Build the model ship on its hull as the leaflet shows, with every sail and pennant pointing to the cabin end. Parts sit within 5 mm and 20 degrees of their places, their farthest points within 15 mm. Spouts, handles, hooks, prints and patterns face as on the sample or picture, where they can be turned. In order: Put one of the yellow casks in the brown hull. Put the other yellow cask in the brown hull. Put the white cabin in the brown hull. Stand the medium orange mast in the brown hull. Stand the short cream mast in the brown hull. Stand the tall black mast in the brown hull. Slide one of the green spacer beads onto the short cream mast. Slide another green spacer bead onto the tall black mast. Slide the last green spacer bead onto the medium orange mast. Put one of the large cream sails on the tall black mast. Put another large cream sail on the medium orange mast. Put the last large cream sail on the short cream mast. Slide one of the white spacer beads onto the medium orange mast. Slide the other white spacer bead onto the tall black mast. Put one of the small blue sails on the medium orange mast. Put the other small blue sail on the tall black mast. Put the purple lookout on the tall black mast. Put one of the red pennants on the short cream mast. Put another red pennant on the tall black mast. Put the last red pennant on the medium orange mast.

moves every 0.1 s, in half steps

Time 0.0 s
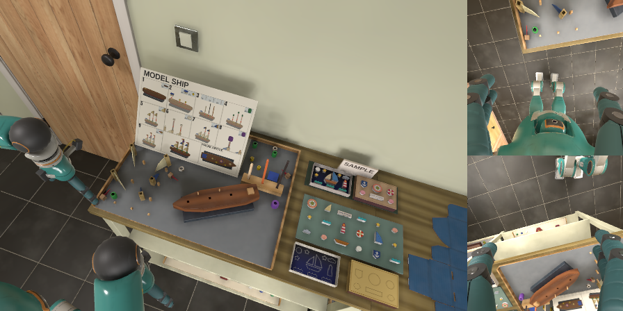C557 R463685280500600499414500552126t500425646i512574647m488574647e473648209 L406686341500600500586500448126t500575645i512426647m488426647e335649353

hold
R500494500 L500494500e506508509
R498478499e511490502 L498478499e516516520
R498460499501500498500e514478504 L498460499501500498500e524512522
R499450497e506466502 L501450498e525502516
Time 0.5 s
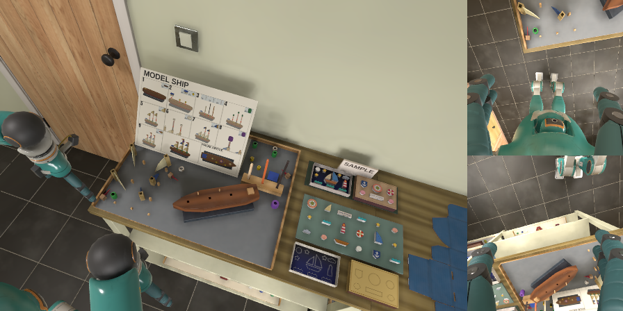C557 R463678280500600500414500551126t500425646i512574647m488574647e474645210 L406679340500600500585500448126t500575645i512426647m488426647e338651356

R501452498e498458499 L500450500e525496509
R500460500e498458499 L500460500e520490506
R501476503499500502500e501464498 L501478503e507484504
R502496504e503484502 L502498504499500502500
Re503498502
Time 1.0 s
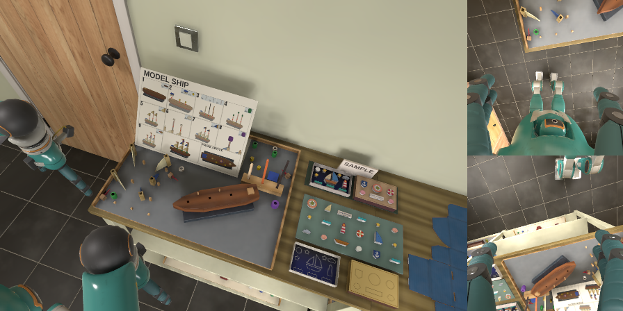C557 R463672280500600499414500552126t500425646i512574647m488574647e474636210 L406673341500600499585500448126t500575645i512426647m488426647e341648358

hold
L498496499
hold
B501499502
B504496509
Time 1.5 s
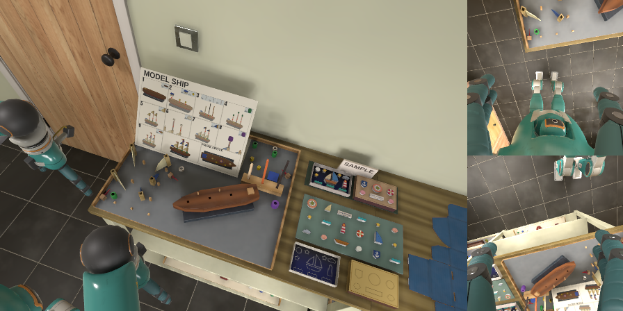C557 R463672280500600500414500551126t500425646i512574647m488574647e475636210 L406673341500600499586500448126t500575645i512426647m488426647e342649358

B508490521
B513484533
B518478545
B522474554
B526470562
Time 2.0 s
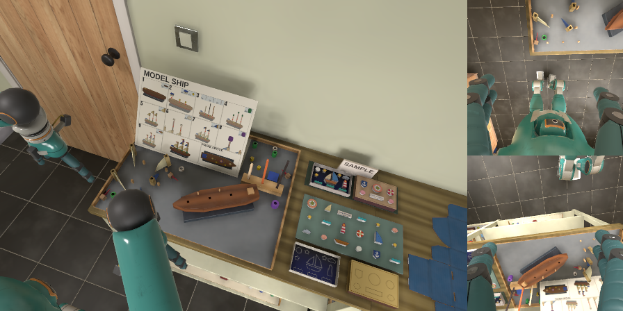C557 R469672298500600500407500537126t500425646i512574647m488574647e489636228 L404673349500600500593500462126t500575645i512426647m488426647e338649357

B528468568
B530467572
B530466573
B530467572
B528468568
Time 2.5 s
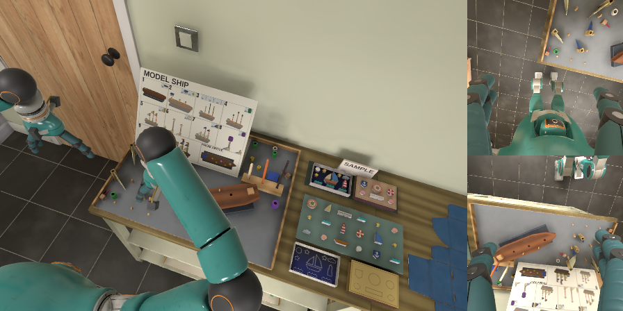C557 R474672332500600499401500512126t500425646i512574647m488574647e511636268 L397673364500600500599500488126t500575645i512426647m488426647e331649353

B526471561
B522475554
B518479545
B513484534
B509489522
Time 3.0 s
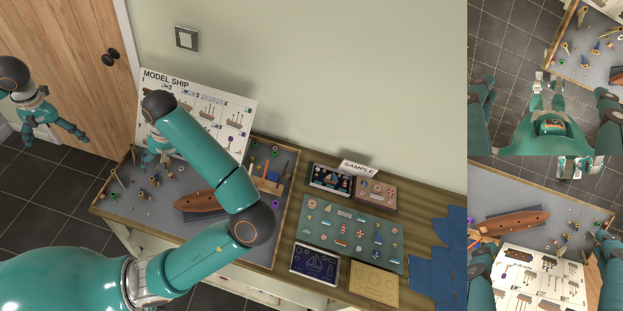C557 R472672352500600499400500495126t500425646i512574647m488574647e520636300 L391673372500600499600500504126t500575645i512426647m488426647e327649350

B504495510
hold
hold
hold
hold
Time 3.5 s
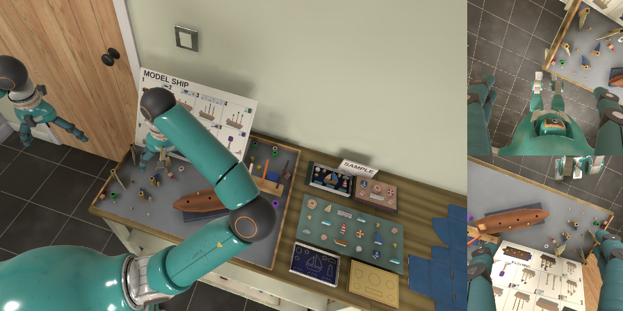C557 R471672354500600499400500494126t500425646i512574647m488574647e521636303 L390673372500600499600500506126t500575645i512426647m488426647e327649349

hold
R512500508500496500500t500507500i500493500m500493500
R524504518500490500500t500512500i500488500m500488500
R541518529500488500500t500511500i500489500m500489500
R553532539500490500500t500509499i500490499m500490499
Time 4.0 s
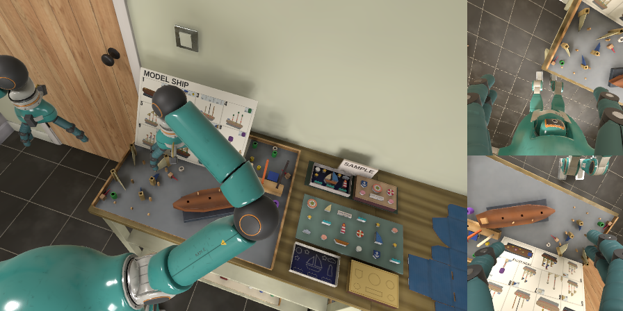C557 R478674359500600499401500487108t500437646i512562647m488562647e523639304 L390673372500600500600500506126t500575645i512426647m488426647e327649349

R567542548500490500500t500507500i500489500m500489500
R574548551500490500500t500506500i500489500m500489500
R578546553501490498500t500506500i500488500m500488500
R578544553501488498500t500507500i500489500m500489500
R578540553502488501500t500507500i500489500m500489500
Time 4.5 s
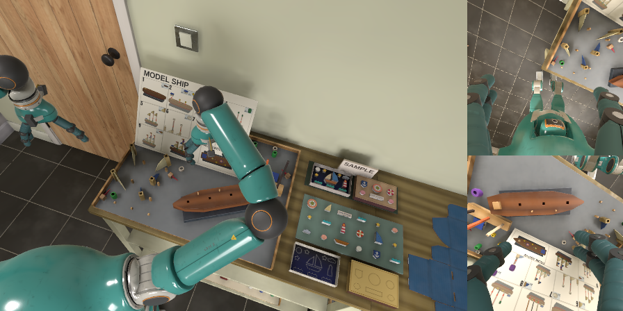C557 R498686372500600499403499477081t500447646i512545647m488545647e530648308 L390673372500600500600500506126t500575645i512426647m488426647e327649349

R581538552502490501500t500508500i500488500m500488500
R582538553501490498500t500508500i500488500m500488500
R581538552501490498500t500509500i500488500m500488500
R579540551501488498500t500509500i500488500m500488500
R579544551501488498500t500510500i500488500m500488500
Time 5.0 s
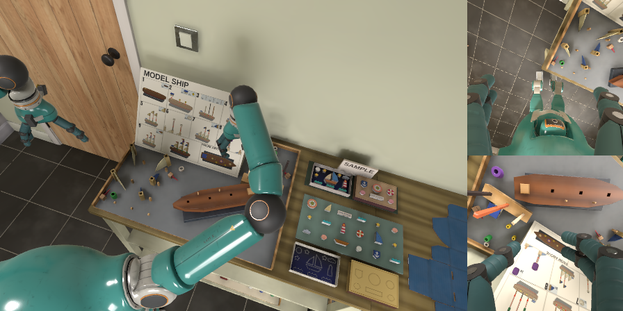C557 R520697385499600499405499467051t500460646i512528647m488528647e530652312 L390673372500600500600500506126t500575645i512426647m488426647e327649349

R576548552501490498500t500512500i500494500m500494500
R573552550501490498500t500512500i500494500m500494500
R570560546503488499500t500513500
R565568542503488499500t500503499i500496499m500496499
R556578539502490501500t500511496i500490497m500490497
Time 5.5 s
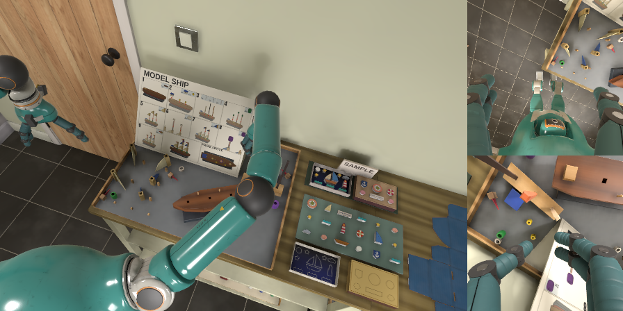C557 R539713397500600499409499458028t500474645i512519646m488519646e525653323 L390673372500600500600500506126t500575645i512426647m488426647e327649349

R548586533500490500500t500503499i500498499m500498499
R538592527501490498500t500510497i500494498m500494498
R527594520503490499500t500499502i500504502m500504502
R518592512t500501500i500500501m500500501
R512584508t500498502i500505501m500505501
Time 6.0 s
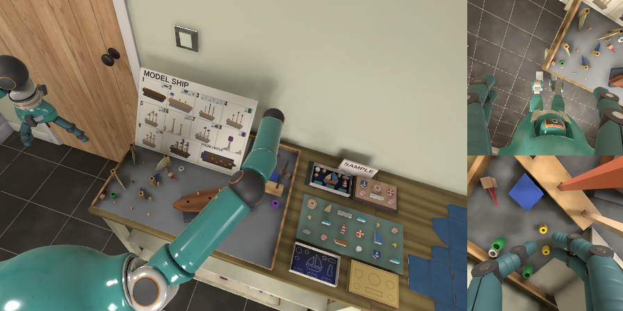C557 R547735402500600500412499452019t500480644i512517646m488517646e522664333 L390673372500600500600500506126t500575645i512426647m488426647e327649349

R505564503t500499501
R501544503
R500524500
hold
R500500500
hold
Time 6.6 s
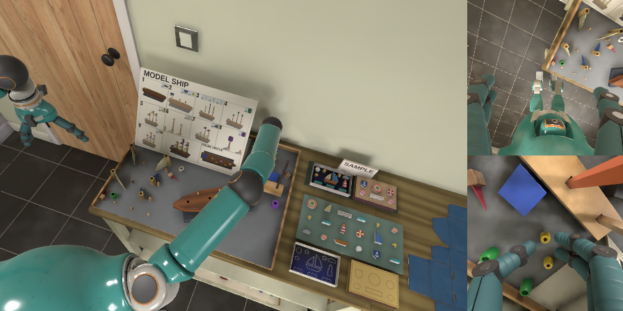C557 R548746403500600500412500452023t500479645i512520646m488520646e522668335 L390673372500600499600500506126t500575645i512426647m488426647e327649349

hold
R502502501500498500500
R504506500
R504510500
R502516501
R500522500
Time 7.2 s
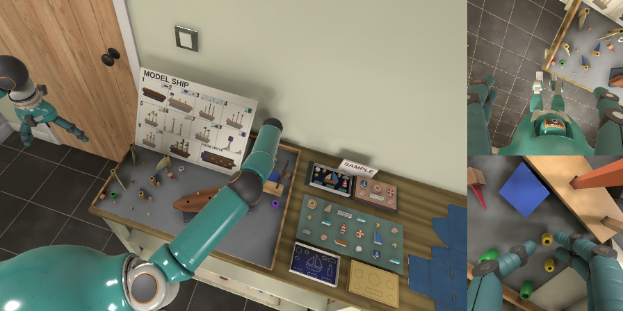C557 R549748403500600500413500451024t500479645i512520646m488520646e521669336 L390673372500600499600500506126t500575645i512426647m488426647e327649349

R500526500
R500518500
hold
hold
Rt500504500i500497500m500497500
Rt500505500i500496500m500496500
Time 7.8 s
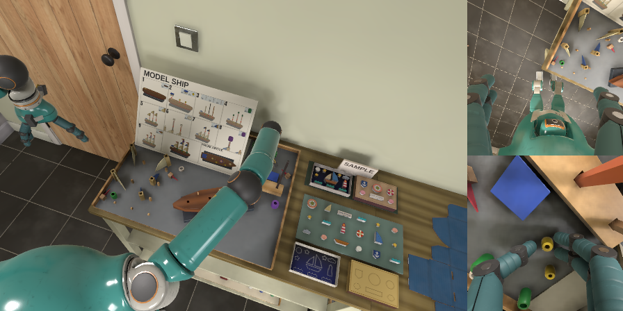C557 R549752403500600500413500451021t500481645i512519646m488519646e521671337 L390673372500600499600500506126t500575645i512426647m488426647e327649349

Rt500505500
Rt500505500i500496500m500496500
Rt500505500i500496500m500496500
Rt500505500i500496500m500496500
Rt500505500i500496500m500496500
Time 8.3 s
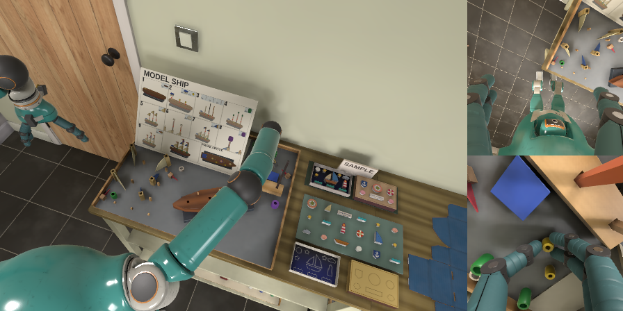C557 R549752403500600500413500451009t500487646i512514646m488514646e521671337 L390673372500600499600500506126t500575645i512426647m488426647e327649349

Rt500499500i500496500m500501500
Rt500503498i500499499m500498499
Rt500506497i500497498m500496498
hold
hold
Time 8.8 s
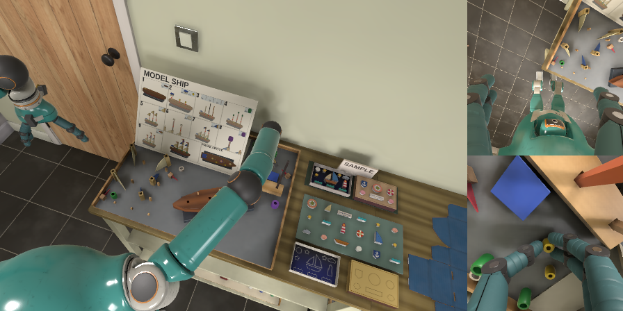C557 R549752403500600500413500451006t500489645i512512646m488514646e521671337 L390673372500600499600500506126t500575645i512426647m488426647e327649349

R500484500m500495498
R500466500
R500442500t500505498
R501426498497500501500
R499410497
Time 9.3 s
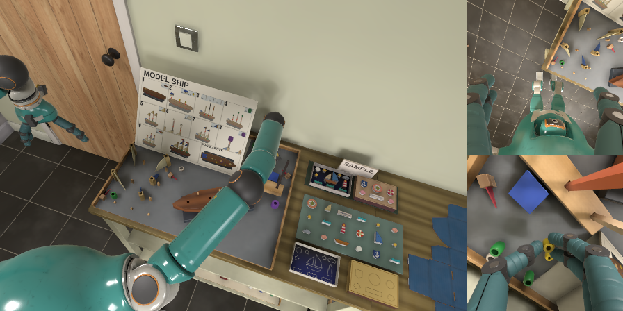C557 R549738403499600499413499451006t500489645i512512646m488513646e522667335 L390673372500600499600500506126t500575645i512426647m488426647e327649349

R497400498497500501500t500506498i500497499m500495498
R495396497m500494498
R488400492497500501500t500507497i500496499m500493498
R469412478496500502500
R449430465
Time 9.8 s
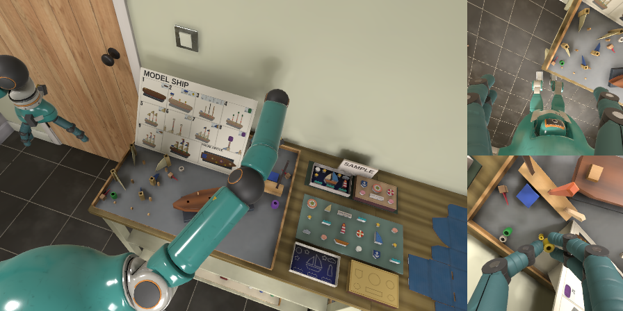C557 R544712400498600497413497451005t500490645i512512646m488513646e520658332 L390673372500600499600500506126t500575645i512426647m488426647e327649349

R430458454
R417482448499500502500
R411494447
R411500447496500502500
R411506447
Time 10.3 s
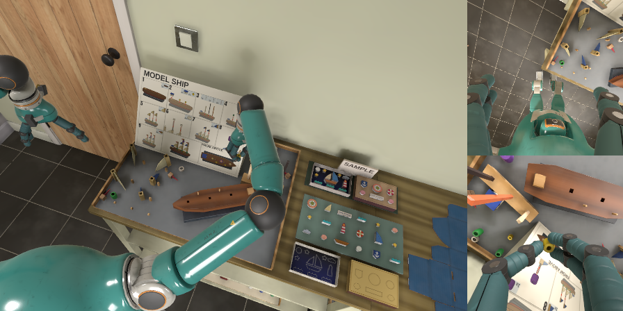C557 R521709387498600496413496451005t500490645i512512646m488513646e531655315 L390673372500600499600500506126t500575645i512426647m488426647e327649349

R408510447496500502500
R408512450498500503500
R408516450498500503500
R411524454498500503500
R416534460496500502500
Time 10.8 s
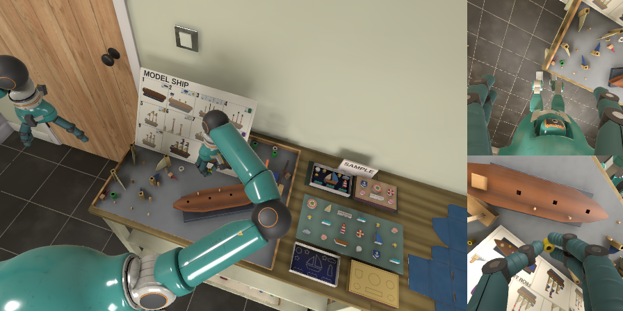C557 R497713374496600495413494451005t500490645i512512646m488513646e535659311 L390673372500600499600500506126t500575645i512426647m488426647e327649349

R433550471496500502500
R454562482498500503500
R475556491498500503500
R491542496498500503500
R498522499
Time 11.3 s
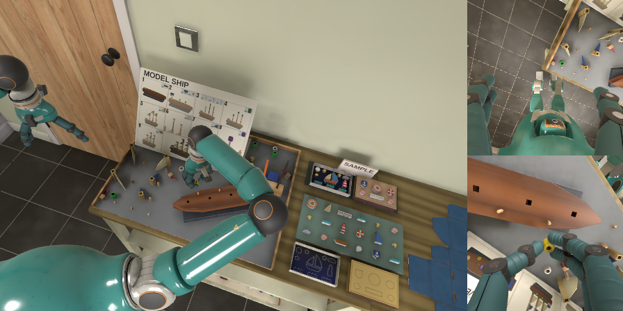C557 R488726370495600493413492452005t500490645i512512646m488513646e533657313 L390673372500600499600500506126t500575645i512426647m488426647e327649349

hold
hold
hold
R505502489
R507504478502500501500t500506498m500492497
R507506474
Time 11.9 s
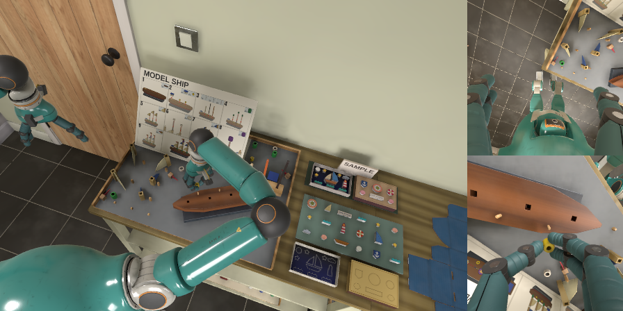C557 R489727368494600493413492452005t500490645i512512646m488513646e535660311 L390673372500600499600500506126t500575645i512426647m488426647e327649349

R506506476503500499500
R504508483503500499500
R502510494
R500510500
R500510500
